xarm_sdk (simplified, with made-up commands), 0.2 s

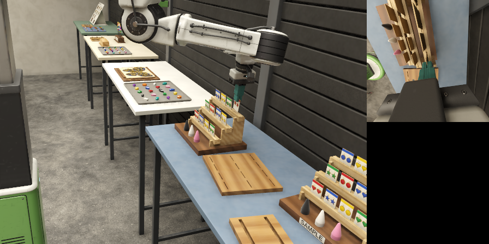R 776 160 217, 0 12 -99, 100 -1 -1, 1. Base. Camera 50 -1043 671, 35 86 -38, 93 -36 5
arm.set_servo_cartesian([776.3, 160.4, 216.9, -179.7, -7.2, 89.2])
arm.set_gripper_position(7)
base.move(0.0, 0.0, 0.0)

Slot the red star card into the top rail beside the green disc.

arm.set_servo_cartesian([775.3, 159.5, 213.5, -180.2, -7.1, 89.8])
arm.set_gripper_position(0)
base.move(0.1, 0.0, 0.0)
